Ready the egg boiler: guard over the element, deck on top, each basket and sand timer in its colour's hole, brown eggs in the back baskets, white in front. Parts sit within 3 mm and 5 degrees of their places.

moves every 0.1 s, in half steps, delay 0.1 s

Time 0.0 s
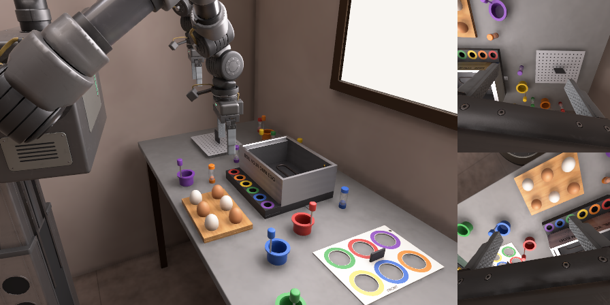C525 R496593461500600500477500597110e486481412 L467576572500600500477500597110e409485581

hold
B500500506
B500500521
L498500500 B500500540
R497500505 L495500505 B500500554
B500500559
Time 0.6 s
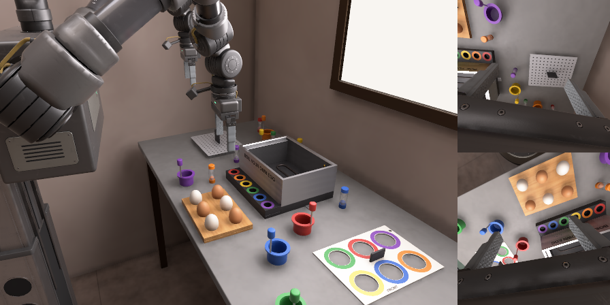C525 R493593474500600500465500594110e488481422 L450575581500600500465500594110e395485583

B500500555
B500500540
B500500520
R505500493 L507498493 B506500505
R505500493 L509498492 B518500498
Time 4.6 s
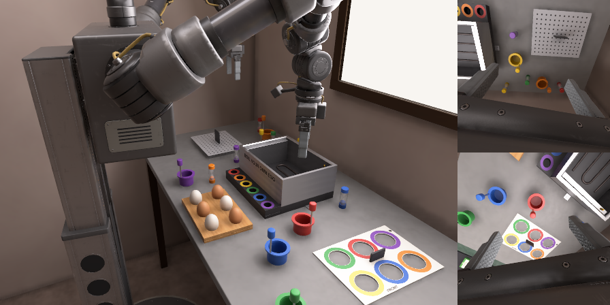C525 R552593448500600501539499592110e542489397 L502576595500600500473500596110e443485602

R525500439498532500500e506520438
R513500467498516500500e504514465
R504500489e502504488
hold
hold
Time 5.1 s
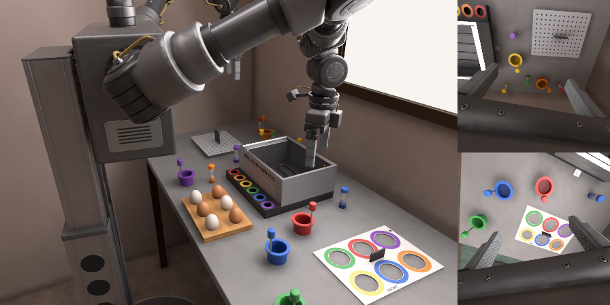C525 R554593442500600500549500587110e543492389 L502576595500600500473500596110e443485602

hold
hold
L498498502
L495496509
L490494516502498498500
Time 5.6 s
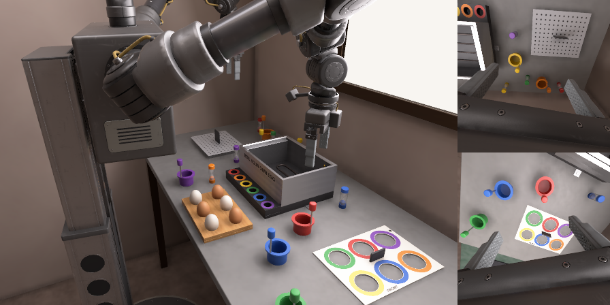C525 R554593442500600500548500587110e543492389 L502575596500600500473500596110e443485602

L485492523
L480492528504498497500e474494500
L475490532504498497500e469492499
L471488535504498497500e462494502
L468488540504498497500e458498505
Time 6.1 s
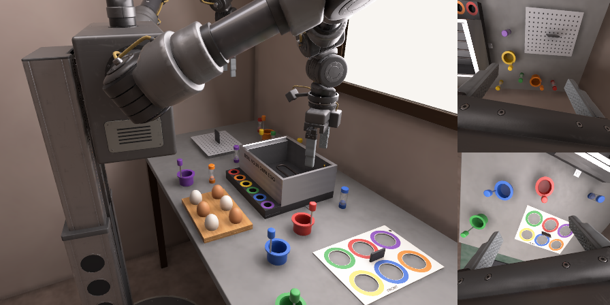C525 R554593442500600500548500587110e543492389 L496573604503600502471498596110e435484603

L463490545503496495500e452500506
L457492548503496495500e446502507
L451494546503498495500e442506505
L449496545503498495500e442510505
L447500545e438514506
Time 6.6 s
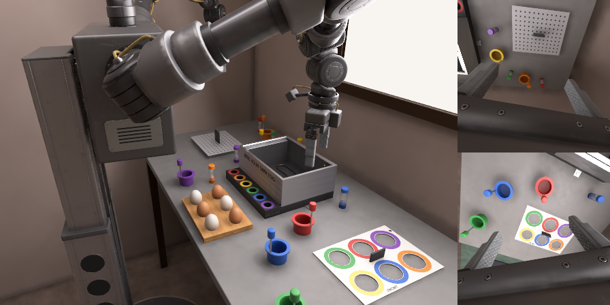C525 R554593442500600500548501587110e543492389 L484571616507600505468497595110e421485605

L442506542501500496500e438518506
L441512538499500496500e436524506
L441518534497500496500e436530506
L442526530497502496500
L445532523495506497500
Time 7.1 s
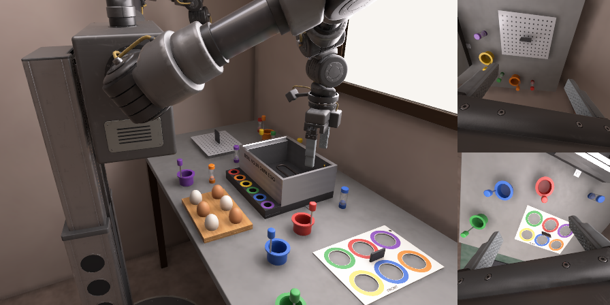C525 R554593442500600500548500587110e543492389 L470575625511599504469500595110e404492606

L450540516495508495500
L457546509493508495500e451554510
L462552502493512497500e458562513
L469556495491514497500e466566514
L480558489491518495500e474564512
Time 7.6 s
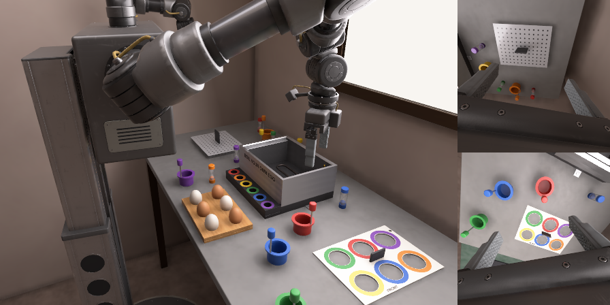C525 R554592442500600500548500587110e543492389 L459587627515599496478507597110e392507609

L489560484491520495500e484566513
L496560478491524495500e492568513
L506558473493526495500e502568514
L514554471493528495500e506558513
L519552469495532497500e519556515
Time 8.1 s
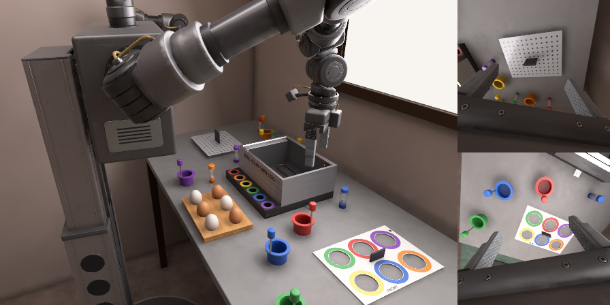C525 R554593442500600500548500587110e543492389 L459603621518597484503516599110e390523612

L523548468495534497500e523550515
Re500502500 L529540469497534496500e529546514
L531536469499536496500e535542515
L534526472501536496500e537530514
L535524476503536495500e542524511
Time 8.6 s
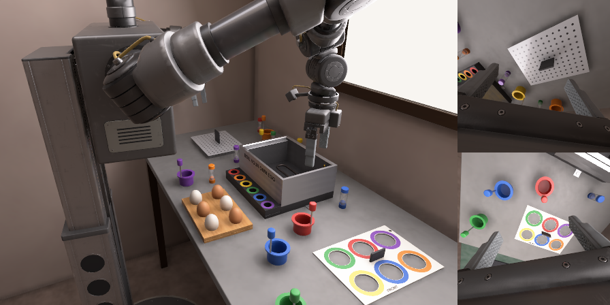C525 R554593442500600500548500587110e543492389 L467613613515596478534516593110e398534616

L533518478504538497500
L534512482506538497500
L530506487508536499500
L529502493508534499500e542504509
Re500498502 L526496498510532500500e541488505
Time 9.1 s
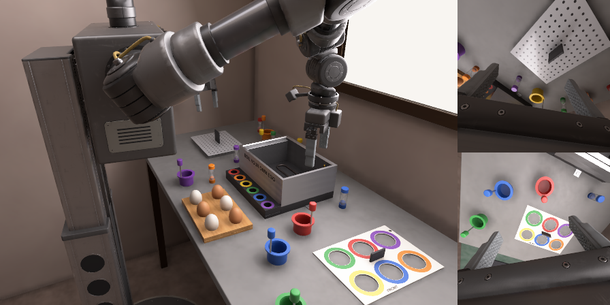C525 R554593442500600500548500587110e543492389 L475615610510597479560511579110e409538618

L522494500510532500500e535482506
L521488507514534500500e535478504
L520482511514534502500e537472502
L516484512512528502500e531474501
L512484512512522502500e524480500
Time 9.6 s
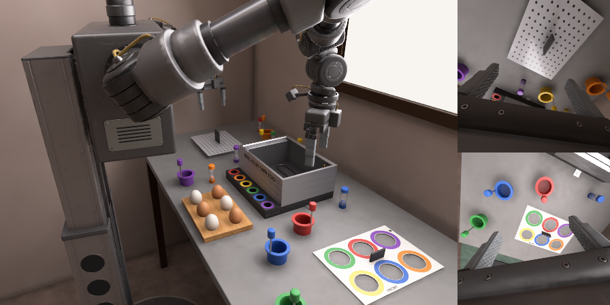C525 R554593442500600500548500587110e543492389 L480613611505599487578504562110e418533619

L510484515512520502500e524478498
L507484515511518502500e520478499
L505482515509516503500e514480500
L504484513509514503500e510480500
L504486512509512503500e514480498
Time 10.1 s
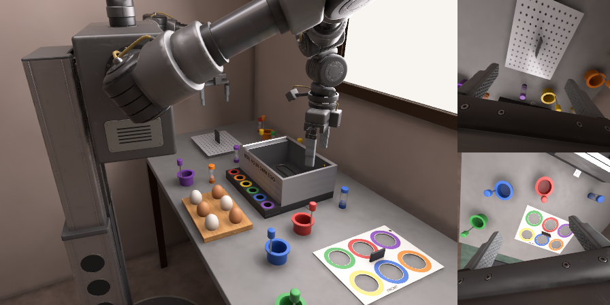C525 R554592442500600500548500587110e543492389 L482609615501600496588501548110e422527619

L502488510506510501500e508482497
L501490508504508501500e502492500
L501492506504506501500e506492499
L499496504
hold
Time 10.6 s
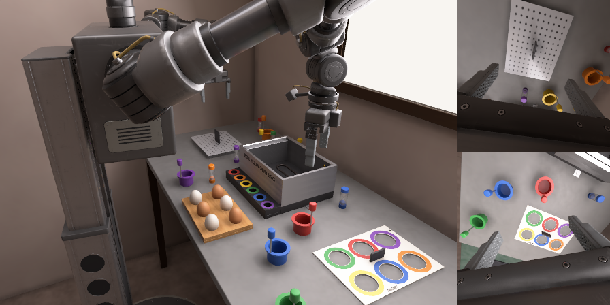C525 R554593442500600500548500587110e543492389 L482607617500600500590500543110e424524619

hold
L500500500
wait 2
L500526500500502500460
L502552500500502500460
L502572500500500500460
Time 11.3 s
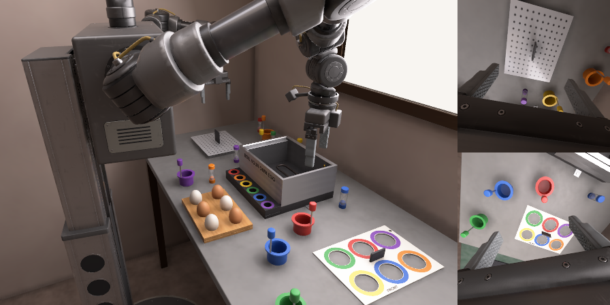C525 R554593442500600500548500587110e543492389 L482612617500600500590500543094e425526619

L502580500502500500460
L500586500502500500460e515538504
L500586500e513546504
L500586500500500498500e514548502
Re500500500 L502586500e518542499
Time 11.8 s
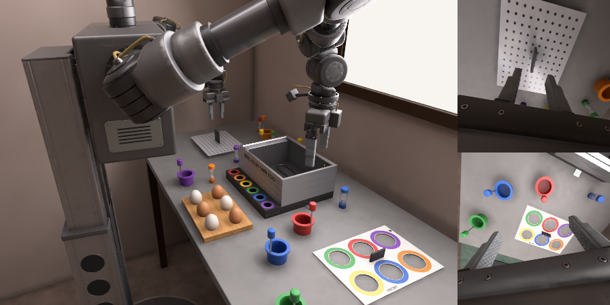C525 R554593442500600500548500587110e543492389 L482633617500600500590500543040e429535619

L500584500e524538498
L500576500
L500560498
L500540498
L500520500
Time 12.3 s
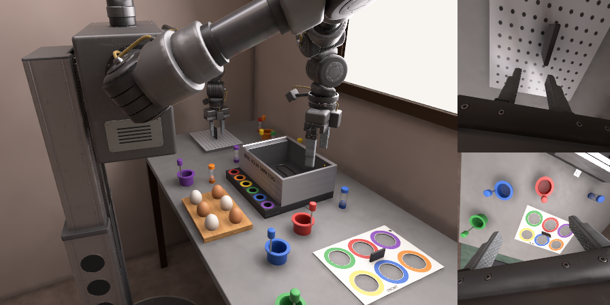C525 R554593442500600500548500587110e543492389 L482651617500600500590500543040e435542619

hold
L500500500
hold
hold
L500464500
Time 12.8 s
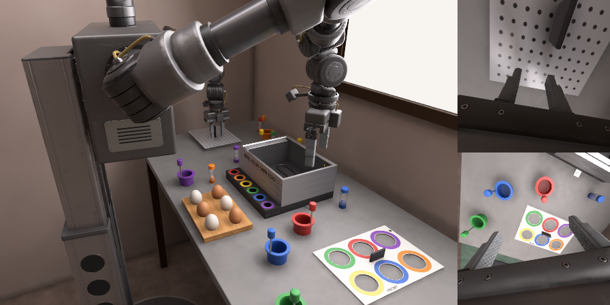C525 R554593442500600500548500587110e543492389 L482652617500600500590500543040e435543618

L500432500
L500416500
L498428498
L500454500
hold
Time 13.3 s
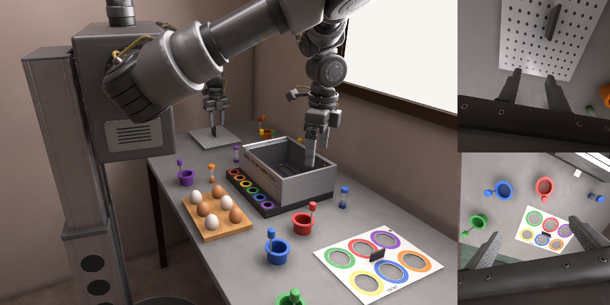C525 R554593442500600500548500587110e543492389 L482635617501600501590499543040e429537619

hold
hold
hold
L495516517
L490532538
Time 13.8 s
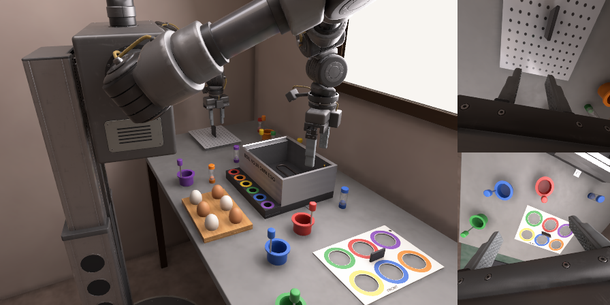C525 R554593442500600500548500587110e543492389 L482636618500600500590499543040e429538619

L483550559
L483556568498498500500
L481550560
L485538547
L491528534e514504498
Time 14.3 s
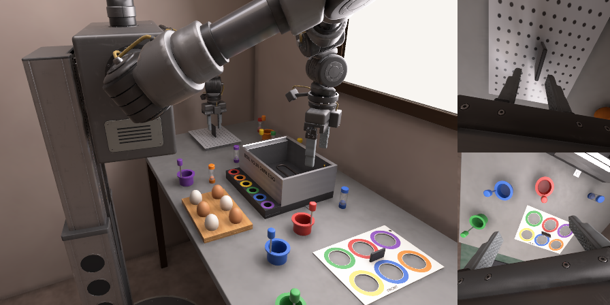C525 R554593442500600500548501587110e543492389 L478649633500600499590501544040e431542619

L492522528e516504499
L497512517e508502499
Le500506500
hold
hold
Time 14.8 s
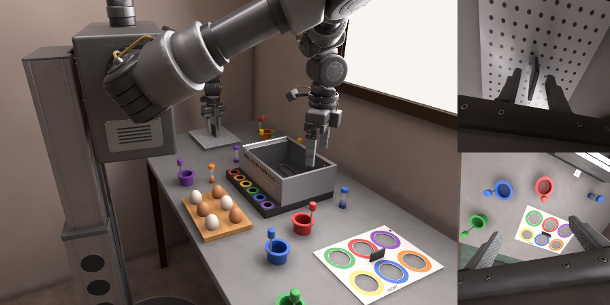C525 R554593442500600500548501587110e543492389 L477652637500600499590500544040e433543619

hold
hold
L500500500500500500460
hold
hold
hold
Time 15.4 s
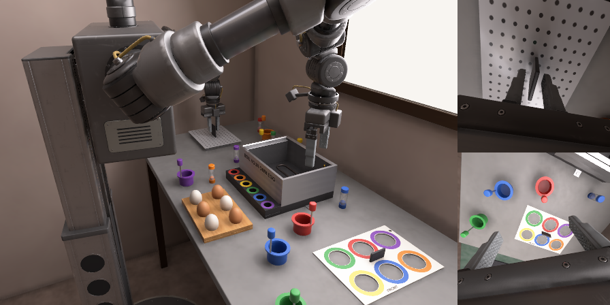C525 R554593442500600500548500587110e543492389 L477652637500600499590500544013e433543619

hold
hold
L500494498
L500474498
L503448495
L515420479
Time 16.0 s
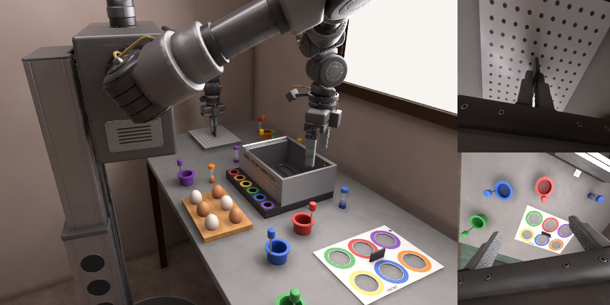C525 R554593442500600499548501587110e543492389 L477649637500600499590500543006e431541619

L525406457
L538408437
L547418426
L552426419e528468497
L553432416
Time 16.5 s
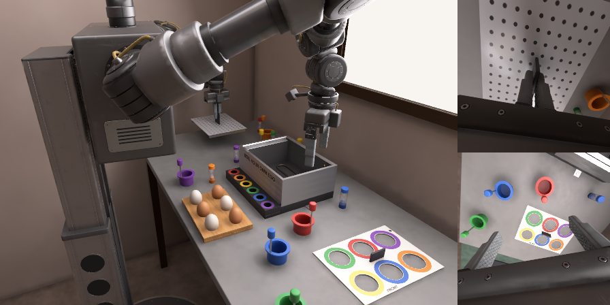C525 R554593442500600500548501587110e543492389 L485628623500600500590500544006e431534619

L557442412
L559456403
L561470401e578470483
L563480399e586466478
L563484399e591470471
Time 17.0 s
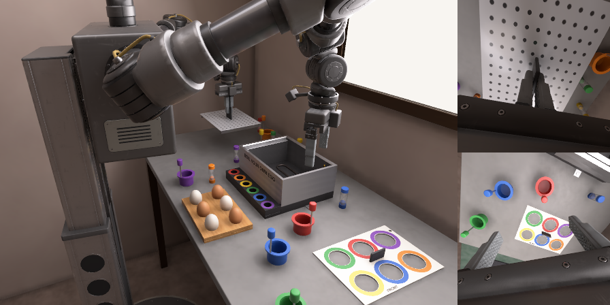C525 R554593442500600500548501587110e543492389 L502616598500600500590500544006e448527616

L563486399e592482467
L561486401e593486461
L561486399e597476450
L561486399e596470442
L563484399e593476436
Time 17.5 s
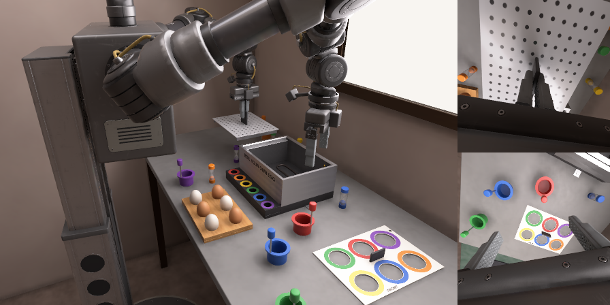C525 R554593442500600500548501587110e543492389 L516614574500600500590500544006e473521605

L563486399e588486433
L561486399e584490430
L561486401e577490427
L561484401e574488419
L563484399
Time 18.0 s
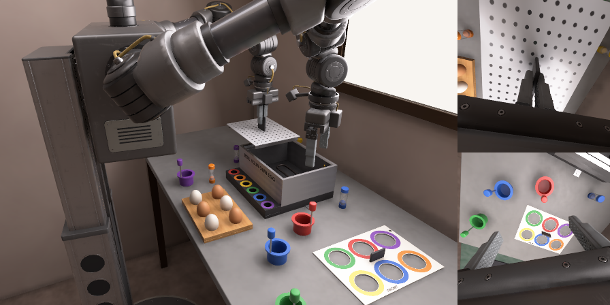C525 R554593442500600500548501587110e543492389 L534611546499600499590501544006e494518586

L561486401
L558494406
L549504417500500498500
L533524442
L517536469
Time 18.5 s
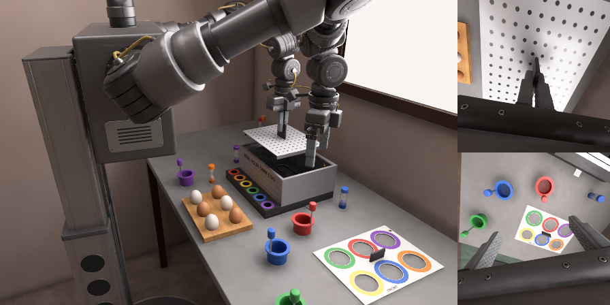C525 R554593442500600500548500587110e543492389 L547611525500600499590500544006e508520566

L505528493
L500510502
hold
hold
hold
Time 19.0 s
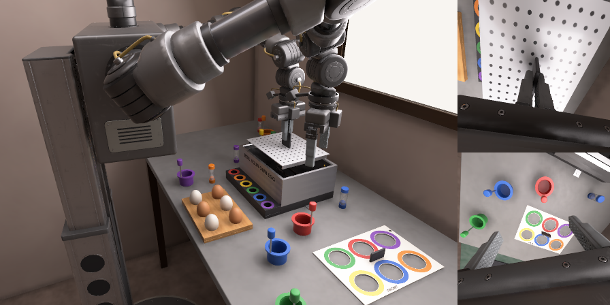C525 R554593442500600500548501587110e543492389 L548616523500600499590500544006e509523564

hold
L500512498
L500526498
L500536498e505522495
L500536500e505518493
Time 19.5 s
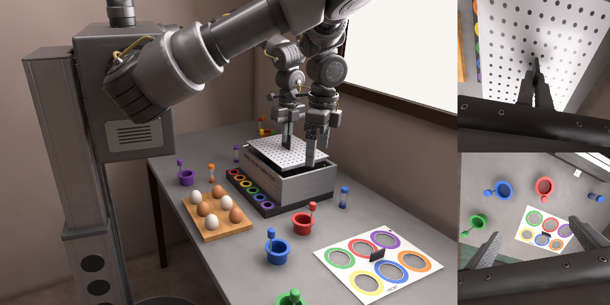C525 R554593442500600500548500587110e543492389 L548619523500600499590500544006e510526564

L500546500
L498556498
L498560498
L500560500
L498560502
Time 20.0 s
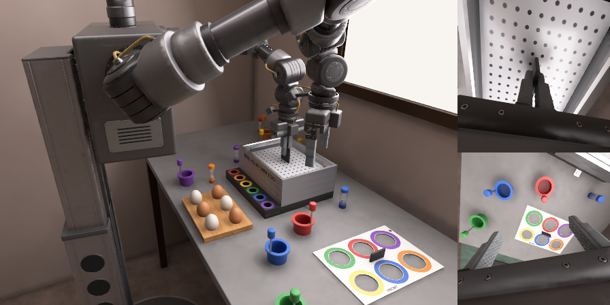C525 R554593442500600500548500587110e543492389 L548635523500600499590500543006e511536562

L500554500
L500538498
L500524498
L498510500
hold
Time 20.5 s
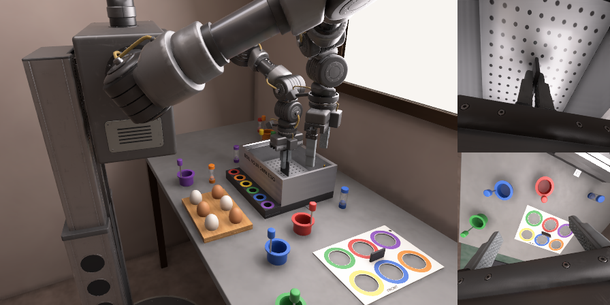C525 R554593442500600500548500587110e543492389 L548644523500600499590500544006e512543560

hold
hold
hold
L500500500500500500534
hold
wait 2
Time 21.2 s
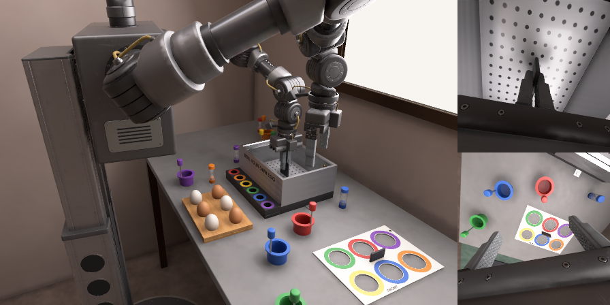C525 R554593442500600500548500587110e543492389 L548644523500600499590500544018e512543560

hold
hold
L500484500
L500460500e497466507
Re500500500 L500428500e498444511
